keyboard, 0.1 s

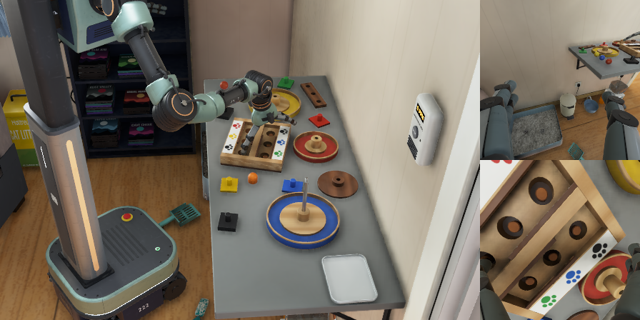R 98 1176 1566, 18 98 12, 79 -22 57, 126, tips 0 -102 125, 12 99 131, -12 100 130. L -333 1075 2239, 93 34 -17, -21 8 -98, 126, tips 0 75 145, 12 -74 147, -12 -74 147. Base. Camera 1213, 0 63 78, 100 0 0

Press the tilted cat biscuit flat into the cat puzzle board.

-
